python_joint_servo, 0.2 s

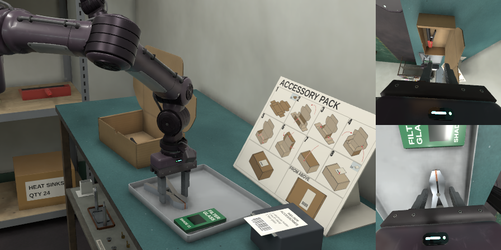R joints 93 58 -126 93 -57 0 35, 458 -352 20, 0 0 -100, -100 1 0, 55. L joints 109 56 -114 86 -50 47 46, 561 192 272, 3 -71 -70, 100 1 3, 30. Torso joints 782. Base. Camera -168 -1370 660, 51 78 -35, 84 -54 1
right.servo_j([1.627, 1.007, -2.192, 1.618, -0.992, -0.001, 0.612])
right.gripper.move(0.055)
left.servo_j([1.900, 0.969, -1.985, 1.499, -0.872, 0.817, 0.796])
left.gripper.move(0.030)
torso.move(0.782)
base.move(0.000, 0.000, 0.000)

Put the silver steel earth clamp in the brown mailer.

right.servo_j([1.628, 1.008, -2.192, 1.619, -0.994, 0.000, 0.611])
right.gripper.move(0.015)
